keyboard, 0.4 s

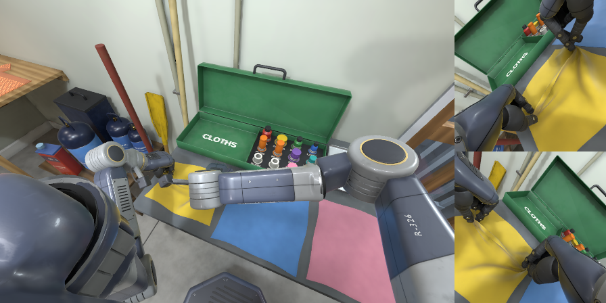R -41 531 292, 0 100 0, 12 0 99, 0, tips 15 51 119, 24 46 124, 5 36 119, -10 43 56, -22 42 51. L -208 570 358, 0 100 0, -67 0 -74, 0, tips 15 -39 125, 17 -52 126, 7 -44 64, -10 -41 57, -22 -41 52. Base. Head 22 50. Camera 588, 0 77 64, 100 0 0

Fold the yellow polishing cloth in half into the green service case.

R> a1 r11 L> r16 middle 0 0 -1 ring -1 -1 -1 little 0 -1 -1
